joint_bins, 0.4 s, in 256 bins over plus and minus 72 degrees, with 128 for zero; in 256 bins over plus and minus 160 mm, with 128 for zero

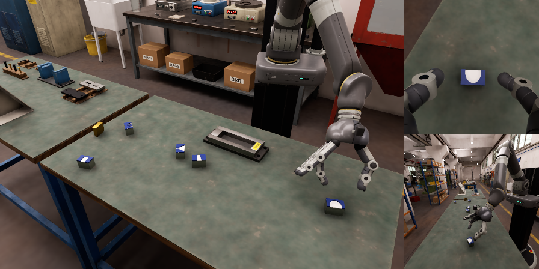R joints 3 37 29 114 82 -33 33, 692 172 112, 63 -2 -78, -3 -100 0, 76, tips 0 -51 176, 30 121 160, 0 48 178, -30 121 160. Torso joints 804. Camera 1383 -95 708, -81 -17 -56, -19 98 -2

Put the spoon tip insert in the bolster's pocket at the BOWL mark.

126 131 128 126 127 126 130 127 128 128 128 128 128 128 128 128 128 128 128 128 128
